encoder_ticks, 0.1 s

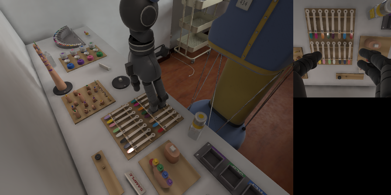R joints 122 14 -116 107 -65 25 89, 695 41 992, -1 -1 -100, -3 100 -1, 86, tips 0 -60 177, 15 49 178, -15 49 178. Torso joints 615. Base. Camera 853 332 1365, -32 -58 -75, -85 53 -5
3432,2209,729,3263,1305,2327,3059,86,0,-60,177,15,49,178,-15,49,178,615,0,0,2048

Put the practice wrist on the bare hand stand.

3408,2159,735,3225,1319,2316,3074,74,0,-51,177,15,45,178,-15,45,178,614,0,0,2048
